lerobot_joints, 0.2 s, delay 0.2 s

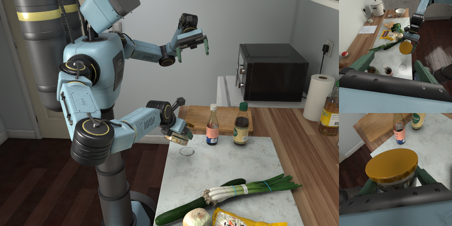R joints 71 64 -91 133 -114 42 12, 361 -126 161, 28 59 -76, 88 -47 -4, 93. L joints 56 42 -25 118 -79 81 -35, 405 106 406, 14 -84 -53, -96 2 -29, 110. Torso joints 425. Camera 447 -1073 751, -11 88 -47, 99 11 -3
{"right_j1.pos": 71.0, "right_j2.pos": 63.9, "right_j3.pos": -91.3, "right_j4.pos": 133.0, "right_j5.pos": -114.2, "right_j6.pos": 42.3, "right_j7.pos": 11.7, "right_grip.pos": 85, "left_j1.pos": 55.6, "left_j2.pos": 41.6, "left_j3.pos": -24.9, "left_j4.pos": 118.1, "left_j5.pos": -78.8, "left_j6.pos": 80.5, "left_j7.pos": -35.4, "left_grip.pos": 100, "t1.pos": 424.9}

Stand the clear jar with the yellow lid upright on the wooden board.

{"right_j1.pos": 65.6, "right_j2.pos": 59.4, "right_j3.pos": -91.3, "right_j4.pos": 128.3, "right_j5.pos": -107.4, "right_j6.pos": 24.7, "right_j7.pos": -2.0, "right_grip.pos": 76, "left_j1.pos": 55.6, "left_j2.pos": 41.7, "left_j3.pos": -24.9, "left_j4.pos": 118.1, "left_j5.pos": -78.8, "left_j6.pos": 80.5, "left_j7.pos": -35.4, "left_grip.pos": 100, "t1.pos": 424.9}
